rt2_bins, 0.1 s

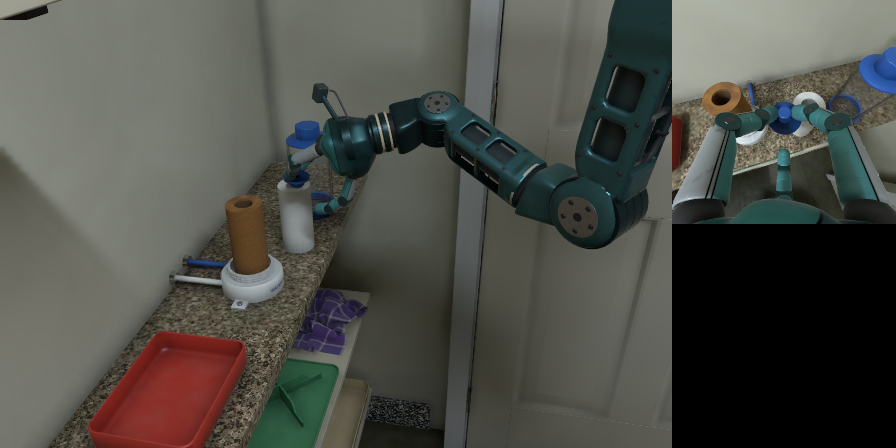R 562 -54 174, 82 -2 -58, -32 -85 -41, 50, tips 0 -17 153, 17 10 154, -55 32 153. Base. Camera 60 717 608, 43 -75 -50, -88 -47 -5

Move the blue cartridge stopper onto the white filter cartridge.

0 125 118 125 128 128 125 170 128 129 128 128 128 128 128 128 128 128 128 128
